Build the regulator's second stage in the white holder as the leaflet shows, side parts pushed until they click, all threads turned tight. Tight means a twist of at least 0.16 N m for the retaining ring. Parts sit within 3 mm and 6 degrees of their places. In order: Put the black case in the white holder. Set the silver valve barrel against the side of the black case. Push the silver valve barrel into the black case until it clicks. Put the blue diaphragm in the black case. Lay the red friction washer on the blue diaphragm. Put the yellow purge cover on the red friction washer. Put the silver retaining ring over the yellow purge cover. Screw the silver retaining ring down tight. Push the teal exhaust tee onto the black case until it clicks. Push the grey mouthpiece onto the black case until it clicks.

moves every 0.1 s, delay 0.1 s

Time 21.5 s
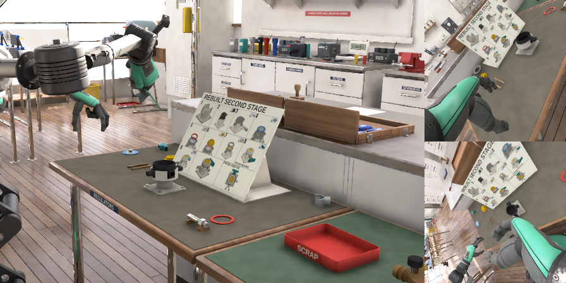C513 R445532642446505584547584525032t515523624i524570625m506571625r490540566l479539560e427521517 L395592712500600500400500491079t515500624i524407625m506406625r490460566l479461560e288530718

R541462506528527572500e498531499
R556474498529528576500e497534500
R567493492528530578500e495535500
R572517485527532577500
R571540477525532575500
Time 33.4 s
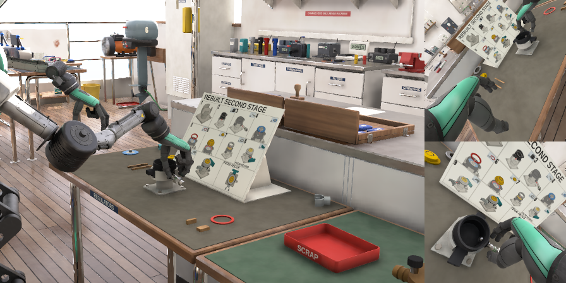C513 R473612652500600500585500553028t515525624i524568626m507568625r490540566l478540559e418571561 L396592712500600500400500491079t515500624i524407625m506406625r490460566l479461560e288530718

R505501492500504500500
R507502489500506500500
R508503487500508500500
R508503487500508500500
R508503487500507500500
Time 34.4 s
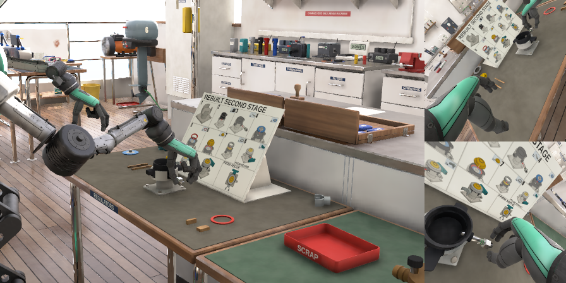C513 R480614642500600500593500537028t515525624i524568626m507568625r490540566l478539560e418572557 L396592712500600500400500491079t515500624i524407625m506406625r490460566l479461560e288530718

R500500500
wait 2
Rt500505500i500494500m500495500
hold
R499499501t500505500i500494500m500495500
Rt500504500i500494500m500495500
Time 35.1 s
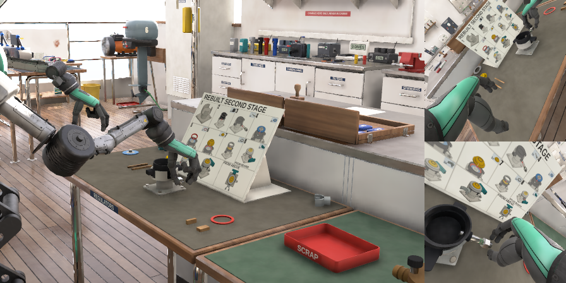C513 R480614642501600500593500536019t515529624i524563626m507564625r490540566l478539560e418572557 L396592712500600500400500491079t515500624i524407625m506406625r490460566l479461560e288530718

R499499501t500504500i500494500m500495500
R499499501t500504500i500494500m500495500
R499497502t500505500i500494500m500495500
R498495502t500505500i500499500m500495500
R498494503t501500500i499500499m500494500
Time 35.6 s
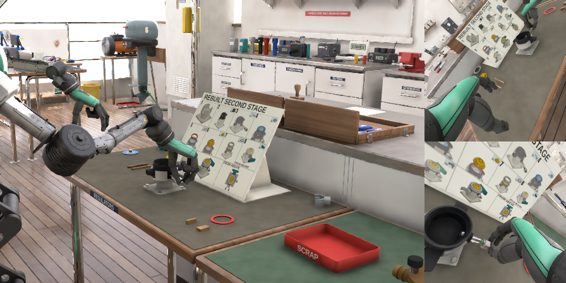C513 R479614643501600500593500536006t515535625i524556626m507556626r490540566l478539560e418572557 L396592712500600500400500491079t515500624i524407625m506406625r490460566l479461560e288530718

R497494504t501501500i499497499m500499500
R496496506t502508497i499492498m499498498r500501499l501500499
R494498507t502510497i499492498m499498498r500501498l501501498
R493500509t502508498r500500497l501500497e501498505
R493500509r500500497
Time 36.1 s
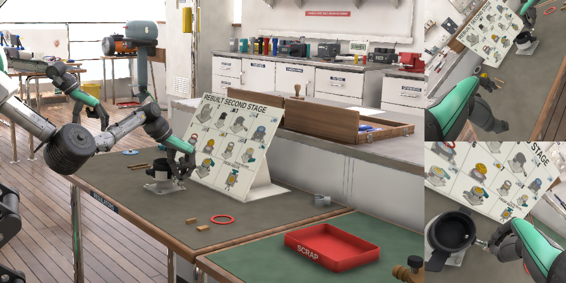C513 R478612645501600500593500536000t515541623i523550625m506552624r490541564l479539558e418572559 L395592712500600500400500491079t515500624i524407625m506406625r490460566l479461560e288530718

R493500509l500500498
R493500509l500501499
R493501509t502504499r500501499
R493500510t501505498i499497499m500498499
R494501509t501506498
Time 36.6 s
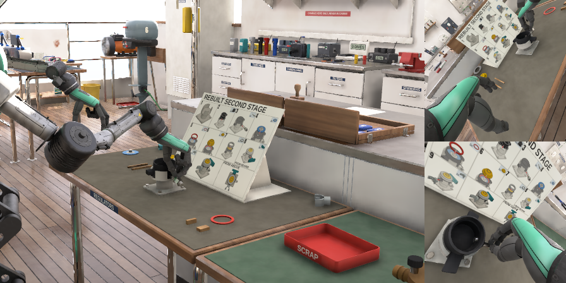C513 R474612650501600500593500536000t515542623i523550625m506551624r490541561l479540556e418572562 L395592712500600500400500491079t515500624i524407625m506406625r490460566l479461560e288530718

R494501509t501503499i500498499m500499500
R494501507r500500501
R495501505
hold
hold
R495501505l500500501
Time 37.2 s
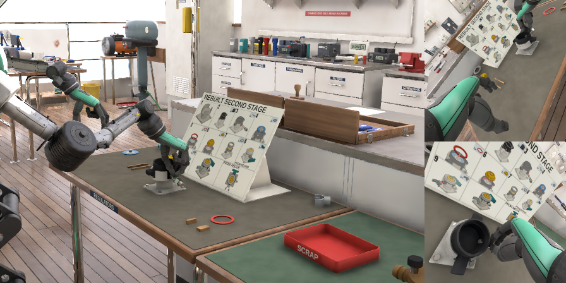C513 R473611652501600499593500536000t514542623i524551625m506552624r490541562l479540556e417572564 L396592712500600500400500491079t515500624i524407625m506406625r490460566l479461560e288530718

R494501506
R493502508
R492502510
R491502510
R491502510501499501500
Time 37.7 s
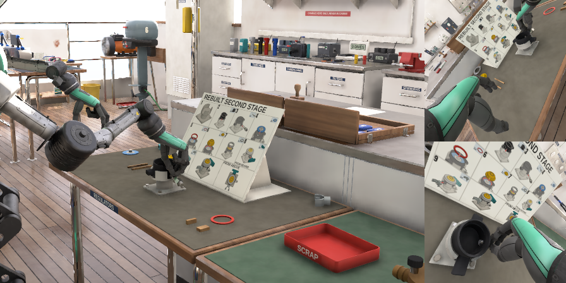C513 R472611652501600499594499535000t514542623i523551625m506552624r490541562l479540557e417572565 L396592712500600500400500491079t515500624i524407625m506406625r490460566l479461560e288530718

R491502510
hold
hold
hold
R490501511
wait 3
R492501508
R494501505
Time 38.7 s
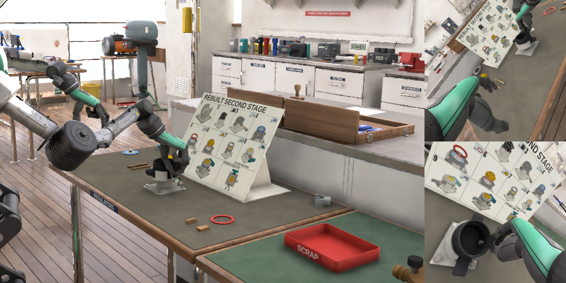C513 R472611653501600498594499534000t514542623i523552625m506552624r490541562l479540557e417571566 L396592712500600500400500491079t515500624i524407625m506406625r490460566l479461560e288530718

R496501502
R498500500
R499499499
R500498498i499496499
R500494499
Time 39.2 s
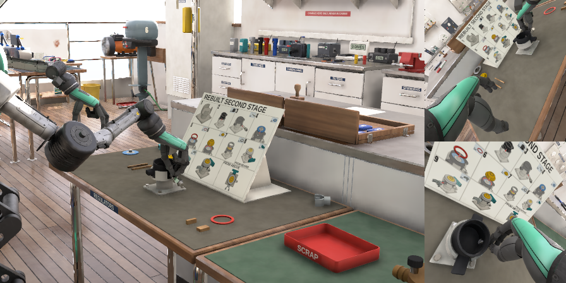C513 R472611652500600499593500536000t515542623i524552625m506552624r490541562l479540557e417572564 L395592712500600500400500490079t515500624i524407625m506406625r490460566l479461560e287530718

R500491499
R501489498
R502491497t501504499i499497499
Rt501505498i499496499m500498499l500500499
R500498500t501507498m500497499r500500499
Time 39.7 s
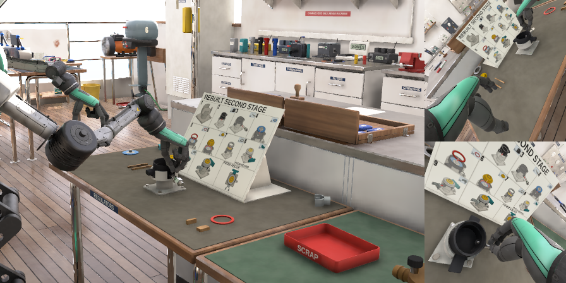C513 R473608651500600500593500536000t515542623i523550625m506552624r490541562l479540557e418571563 L395592712500600500400500491079t515500624i524407625m506406625r490460566l479461560e288530718

Rt501508497i499495498
Rt501505498i499496498m500498499r499500497l500501498
Rt501500500i500498499m501500500
Rr500501498
Rr500501500l501500500
Rm499500500r500500501l501499500
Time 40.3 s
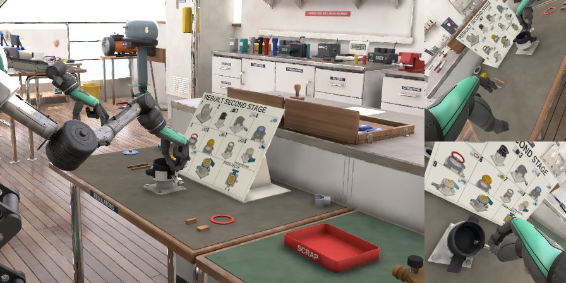C513 R473607651500600500593500536000t515541623i524550625m507551624r490542560l478541554e418571563 L396592712500600500400500491079t515500624i524407625m506406625r490460566l479461560e288530718

Rm499500500
R501500498t501500500i499500500m500501500l501499501
R502500496t500494501i500507501m500507501r500500502l500500502
R505500492t500487501i501515501m500514501r500499505l501498503
R507500489500501500500t500485501i500517500m500515501l500498503
R510500486t500490500m500510500r500499503l500499502
R510500485r500500502l500500501
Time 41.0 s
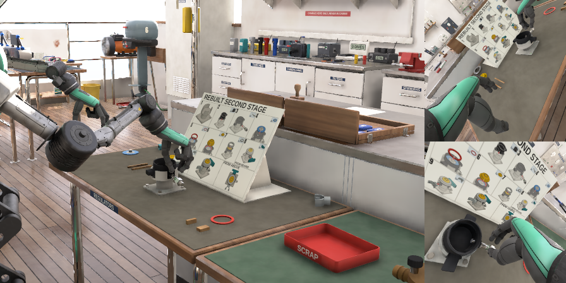C513 R475607648500600500593500536018t515530624i524563626m506564625r490540564l479538558e418571561 L396592712500600500400500491079t515500624i524407625m506406625r490460566l479461560e288530718

R510500485501501500500l500501501e504497488
R510502486
R508505488
R505512492
R502515497
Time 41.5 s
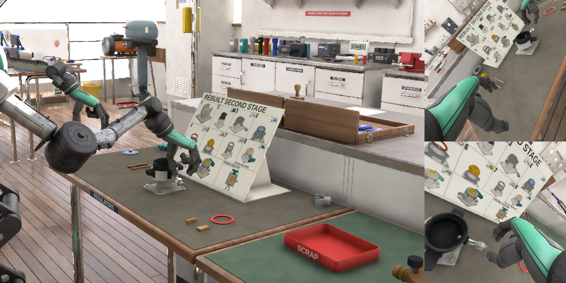C513 R479608641500600500594500534028t515526624i524569625m506568625r490540566l478539559e419571556 L396592712500600500400500491079t515500624i524407625m506406625r490460566l479461560e288530718

R500517500
R499514501
R499511500
R500505500500500500500
hold
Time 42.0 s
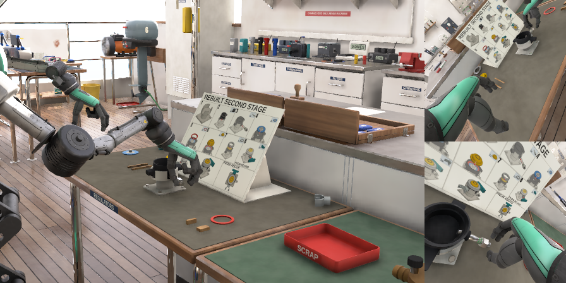C513 R480615641500600500594500534028t515526624i524569625m506568625r490540566l478539559e418572556 L396592712500600500400500491079t515500624i524407625m506406625r490460566l479461560e288530718

hold
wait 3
R499500502t500504500i500496500m500495500
R498501503
R498501504t500504500i500495500m500495500
R498501503t500504500i500495500m500495500
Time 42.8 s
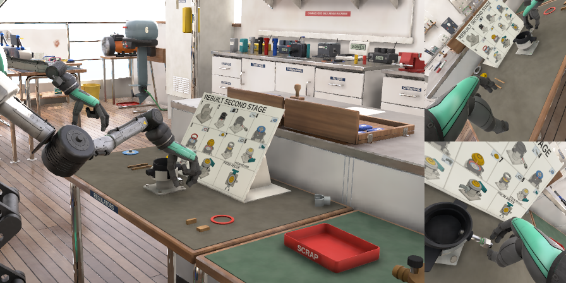C513 R479616642500600500594500534021t515529624i524565625m506564625r490540566l478539559e417573557 L396592712500600500400500491079t515500624i524407625m506406625r490460566l479461560e288530718

R499500503i500495500m500495500
Rt500503500i500495500m500495500
Rt500504500i500495500m500495500
Ri500495500m500495500
R499500501t500499500i500499500m500495500
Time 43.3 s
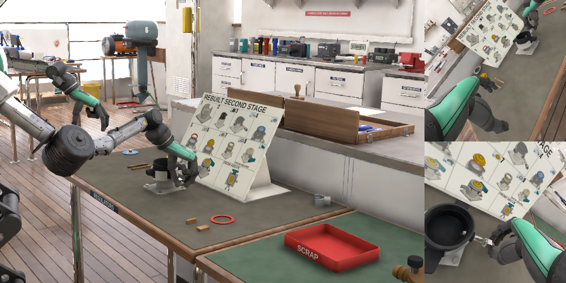C513 R479616642500600500594500534010t515533624i524558626m506557625r490540566l478539559e417573557 L396592712500600500400500491079t515500624i524407625m506406625r490460566l479461560e288530718

R499499501m500495500
R499498501t501513496i499493497m500496497r500500499
R499496501t503525491i498487495m499492494r500500497l501500497
R499494501t502521493m499494496
R499492501i497485494r500500497
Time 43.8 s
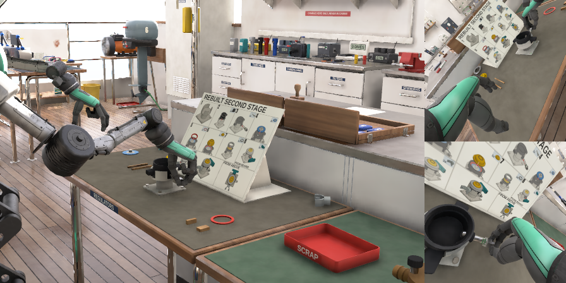C513 R479616643500600500594500534000t515538623i525559626m506548621r490540564l479539558e417573558 L396592712500600500400500491079t515500624i524407625m506406625r490460566l479461560e288530718

R498492502t503519492i496482493m500497498r500500497l501501498
R498493503t504522490i495480492m500495497r500500497l501501498
R496494504t504525488i495479491m500494496r500500497l500500498
R495495505t505525488i495477490r500500497l500500498
R494497507t505526488i494476490m499493496l500500498
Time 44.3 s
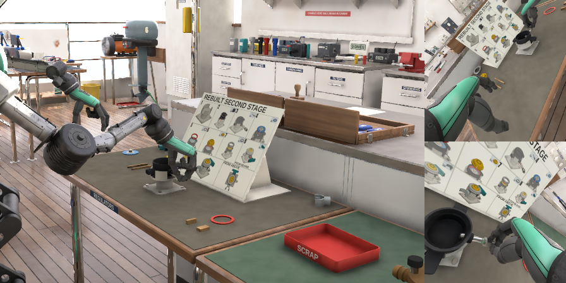C513 R479613643500600500594500534000t515539623i526559626m506546621r490540560l479540554e418572558 L396592712500600500400500491079t515500624i524407625m506406625r490460566l479461560e288530718

R494498509t505527487i495475489m498492496r500501498l500501498
R496499506
R495500506
Rt504528487i494475489r499501499l500501499
hold
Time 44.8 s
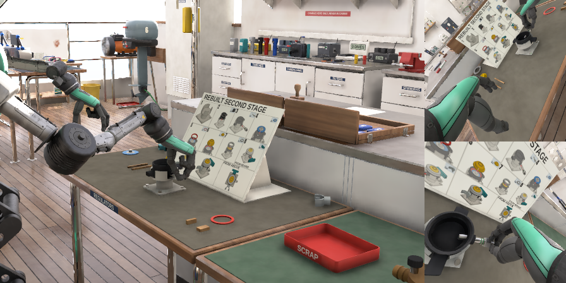C513 R478612644500600500594500533000t515539623i525559626m507545621r490541558l479541552e418572559 L396592712500600500400500491079t515500624i524407625m506406625r490460566l479461560e288530718

hold
Ri495473489m498492496r500501499
hold
hold
hold
R497500503500502501500
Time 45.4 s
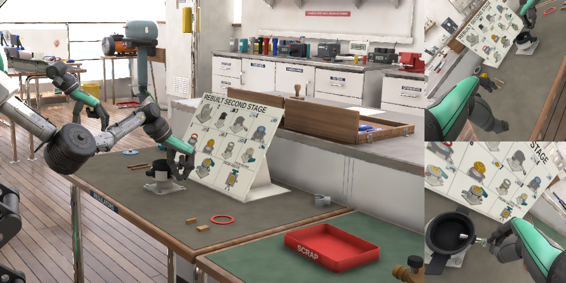C513 R478612645501600500594500534000t514539623i523559627m506544621r490542556l478542551e418572559 L396592712500600500400500491079t515500624i524407625m506406625r490460566l479461560e288530718

R498500501500505501500
R497500501501507500500
R497499502501507500500
R496499504
R495499507
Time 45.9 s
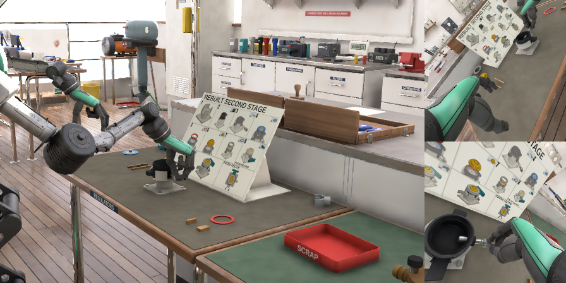C513 R478612644500600500597500526000t514539623i524558627m506544621r490542556l478542551e417572561 L396592712500600500400500491079t515500624i524407625m506406625r490460566l479461560e288530718

R493500508500499500500
R492500510500498500500
R492500511
R492499511i495473487m499492495r500501499
hold
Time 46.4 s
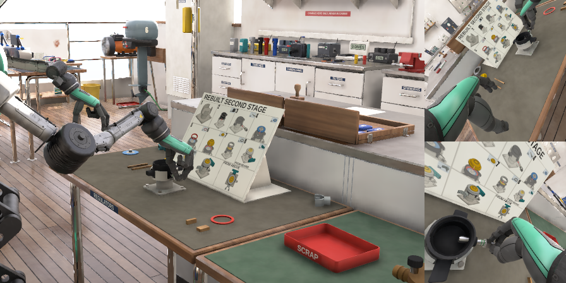C513 R477613646500600499597500525000t514539623i523559627m506544621r490542556l478542551e417572562 L396592712500600500400500491079t515500624i524407625m506406625r490460566l479461560e288530718

hold
hold
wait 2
R494499507501498501500
R492499509
R491499512
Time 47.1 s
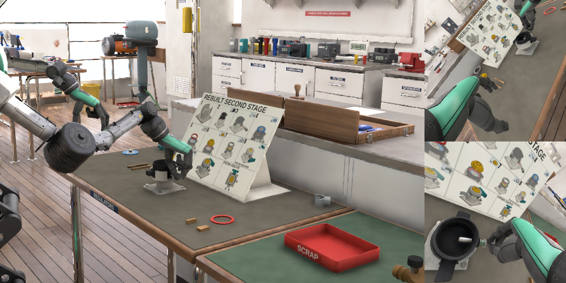C513 R476612647500600499597500525000t514539623i524558627m506544621r490543556l478542551e417572563 L396592712500600500400500491079t515500624i524407625m506406625r490460566l479461560e288530718

R490499513501497500500
R489499514
R489499513501497500500
R491499512t506528488i494473487
R492499511501498501500
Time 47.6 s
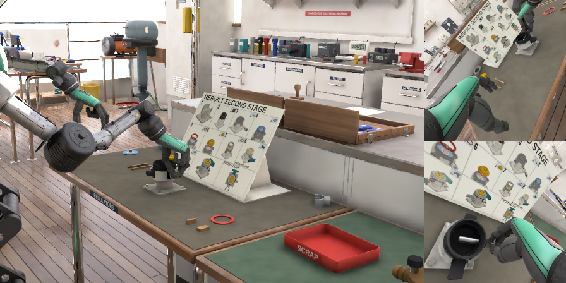C513 R474612650501600499596499527000t514539623i524558627m506544621r490543556l478542551e416572565 L396592712500600500400500491079t515500624i524407625m506406625r490460566l479461560e288530718

Rt505532484i495477490
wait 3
R491500510501497501500
hold
hold
R496500504t504525489i495482493m499493496
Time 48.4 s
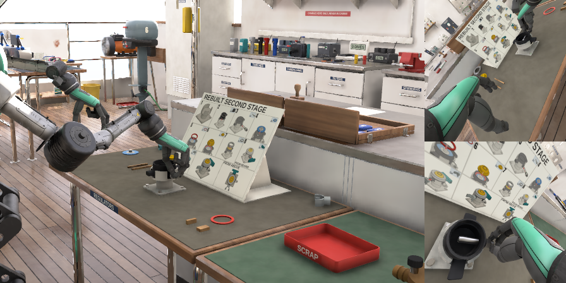C513 R474612650500600499596500527000t514540623i526558627m506544622r490543556l478542551e416572566 L396592712500600500400500491079t515500624i524407625m506406625r490460566l479461560e288530718

R500500499t501509497i498494498m500498499
R501500498t500499500i500501500m500501500
R500499499t499499500i500501500m500501500e503498495
R500495500t499499500i500501500m500502500
R500490500t500498500i500502500m500503500
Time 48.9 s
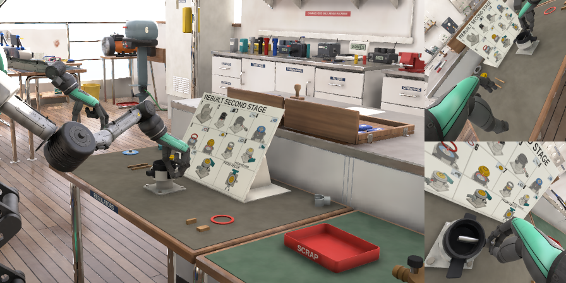C513 R474612650500600500596500529001t515537624i526561628m506546622r490543556l478542551e417572564 L395592713500600500400500490079t515500624i524407625m506406625r490460566l479461560e287530718

R500481500t500495500i499505499m500508501r500499501l500499501
R500476500t500489500i498508498m501516502r500499502l501498503
R500473500t500488500i498508498m500519502r500498506l501498505
R500475500t500493500i499505499m500514502r500499504
R500481500t500497500m500508501r500498504
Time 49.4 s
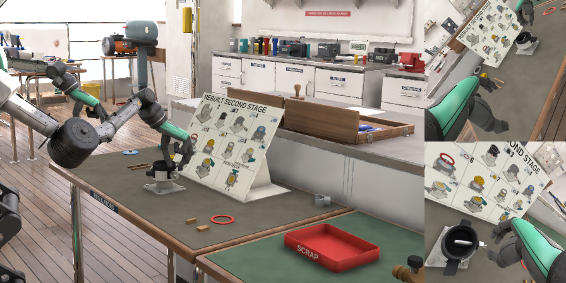C513 R474602650500600500596500530026t515526624i524569625m506564624r490541560l479539555e419570564 L395592712500600500400500491079t515500624i524407625m506406625r490460566l479461560e288530718

R500489500m500503501r500498503l500500502
Rr500499503
Ri500499500l500500502
Rr500500502l500500502
Rr500501502
Rl500500501
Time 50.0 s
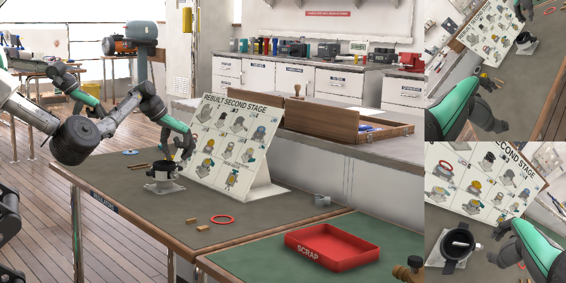C513 R474598649500600500596500530030t515524624i524569625m506569625r490539565l478539559e420568564 L396592712500600500400500491079t515500624i524407625m506406625r490460566l479461560e288530718

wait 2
Li499499500m500502500
Lt500503500i497496500m500514497
Lt500507500i495492500m499538481
Lt500510499i493490499m500544463
Lt500509498i494492498m501530458
Lt500505499m501513473
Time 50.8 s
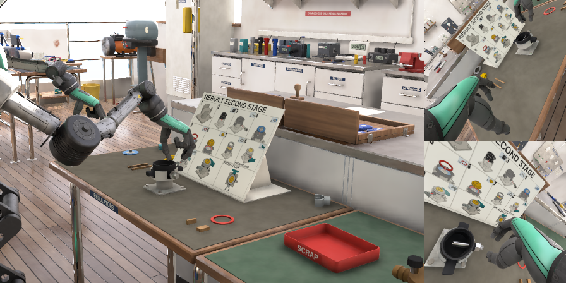C513 R474598649500600500596500530030t515524624i524569625m506569625r490540566l478539559e420568564 L396592712500600500400500491071t515507624i519398625m505444605r490460566l479461560e288530718

hold
Lm500501494
hold
hold
hold
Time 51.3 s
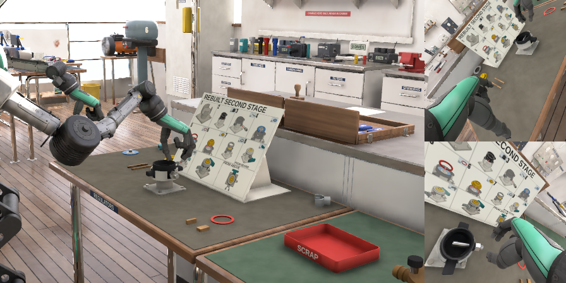C513 R474598649500600500596500530030t515524624i524569625m506569625r490540566l478539559e420568564 L396592712500600500400500491072t515512623i515394623m506456575r490460566l479461560e288530718

hold
hold
hold
hold
R500499500
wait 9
R499499493 L502501505500499500500t500491501i500511502
R497499485500499500500 L505503513500497500500t500486501i500516502
R494498468500497500500 L511508527500493500500t500485501i500516501
R491497454500496500500e498508451 L516512540500490500500t500488500i500512500
R489496444500495500500 L519514549500488500500t500487500i500512500
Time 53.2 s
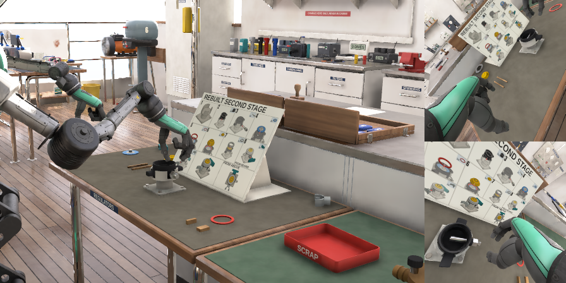C513 R473597644500600500595500531030t515524624i524569625m506569625r490540566l478539559e419570558 L398593718500600499401500486051t515499624i515409625m506456575r490460566l479461560e290530719

R488496441500494501500 L520515551501488500500t500487500i500512500
R488495440500494501500 L520515552501487499500t500488500i500512500
R488495440500495501500 L520515552501487499500t500490500i500512500
R488495440500495501500 L520515553501487500500t500491500i500505500
R488495439500494501500 L520515553501487500500t500496500i500502500
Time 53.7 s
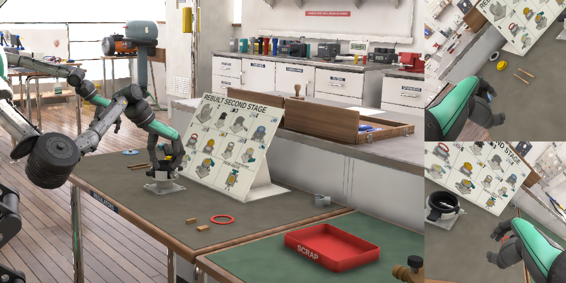C513 R467595615501600500592499540030t515524624i524569625m506569625r490540566l478539559e414571529 L408601742500600499406500466024t515481624i515428626m506456575r490460566l479461560e304527725

R488496438500494501500e476471436 L520515553501487500500t501495499i501509498m500500499l500500499
R488496438500495501500e473460436 L519515552501487499500t500499500i500503500
R488495439500495501500 L518516547501488499500t500496499i500504499
R489495440500495501500 L515517540501490499500t501486497i501512497m500500498r500500498l500500498e539502500
R490495447500495500500 L510514525501494500500t500498500i500501500m500500501r500500501l500500501
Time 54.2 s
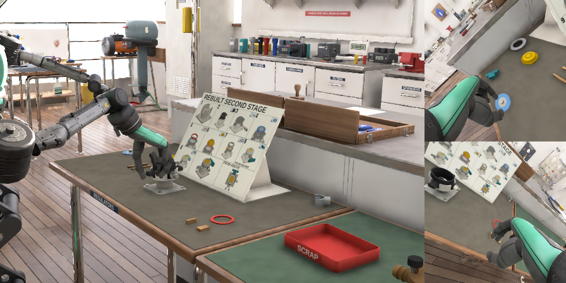C513 R461593585500600501588499548030t515524624i524569625m506569625r490540566l478539559e402556497 L418609768500600500415500447014t515474624i516434625m506456574r490460566l479461559e324526728

R492495457500495500500 L504509511t501491498i501508498m500500499r500500499l500500499
R492496465499495500500 L500507502t499507502i498491502m500500501r500500501l500500501
R492496462499496501500e486411502 L499505501m500500501
R490496456500496501500e478422508 Li499492502
R493495460
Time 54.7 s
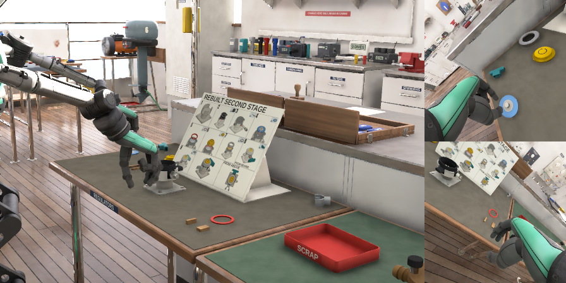C513 R456592564500600500583500555030t515524624i524569625m506569625r490540566l478539559e392511485 L420614774500600500418500443010t515471624i515435625m506456574r490460566l478461559e331528728

R495497474500498500500
R498499488
hold
hold
L500500500
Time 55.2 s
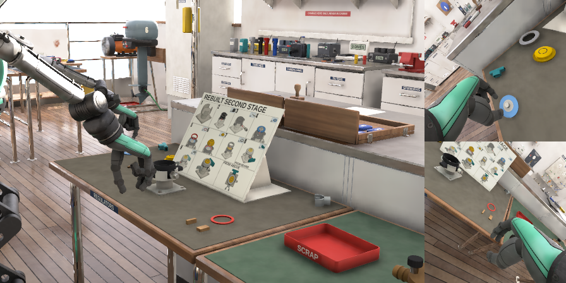C513 R454591552500600500582500558030t515524624i524569625m506569625r490540566l478539559e386495488 L420614774500600500418500443014t515473625i515433626m506456574r490460566l478461559e331528728

hold
L500501499
L502505498
L503512497
L502519498
L501523499
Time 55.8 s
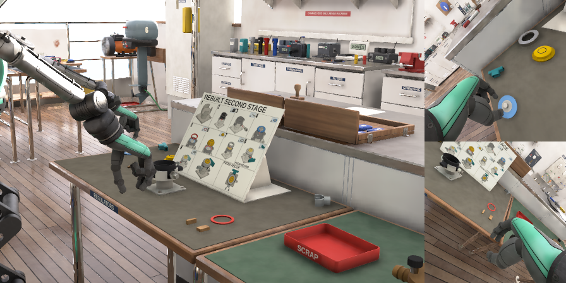C513 R454591553500600500582500558030t515524624i524569625m506569625r490540566l478539559e386495488 L421616774500600500418500443014t515473625i515433626m506456574r490460566l478461559e333528728

L501522500499499499500
L501518500
L500511500500500500500
L500505500
hold
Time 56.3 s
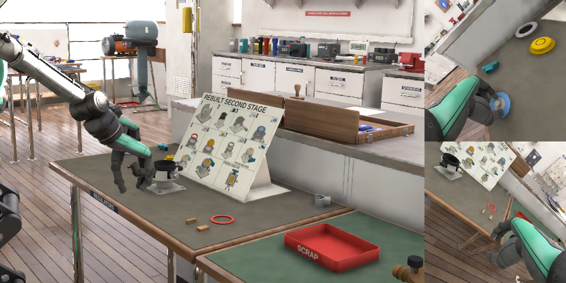C513 R454591553500600500582500558030t515524624i524569625m506569625r490540566l478539559e386495488 L421626773500600499419500442014t515473625i515433626m506456574r490460566l478461559e337533727

L499501500
hold
hold
Li499499500
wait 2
Lt500495500i500504500
L499500500t500494500i500506500
hold
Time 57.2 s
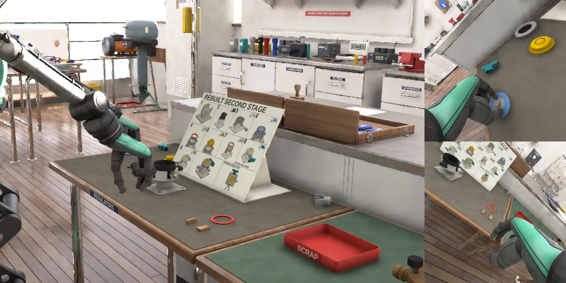C513 R454591553500600500582500558030t515524624i524569625m506569625r490540566l478539559e386495488 L421626773500600500418500442011t515471625i515434626m506456574r490460566l478461559e337533727

Lt500495500i501506500
L500500500t500495500i501506500
Lt500495500i501506500
Lt500496499i500504499
Lt501490496i501510496m500500498r500500498l501500498
